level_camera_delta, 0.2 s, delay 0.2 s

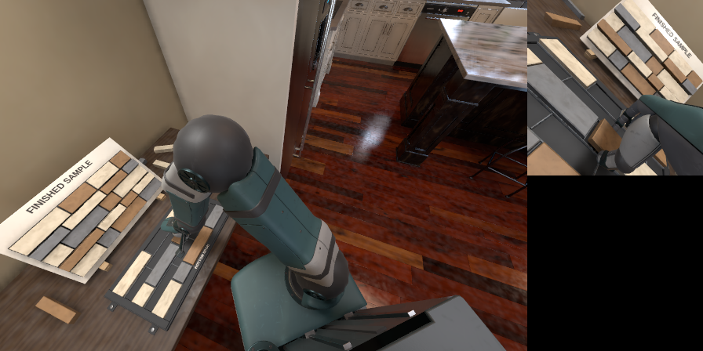R -310 718 265, 1 100 3, -94 -1 35, 23, tips 15 20 124, 15 71 125, 7 45 63. Base. Camera 1573, 0 80 60, 100 0 0

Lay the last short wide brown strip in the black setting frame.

R500503500500500500504t500497500i500504500m500500500 B500500500
